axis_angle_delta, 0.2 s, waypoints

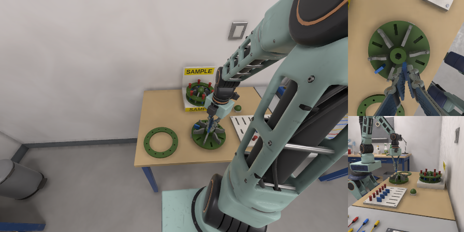R 371 -75 927, 0 -1 -100, -79 -61 1, 7. Base. Camera -3 130 1462, 65 -4 -76, -6 -100 0

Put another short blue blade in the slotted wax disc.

position: -0.5 3.7 -0.8; rotation: 0.08 0.00 -1.00 6.5; gripper: 0.0
base: 0.0 0.0 0.0
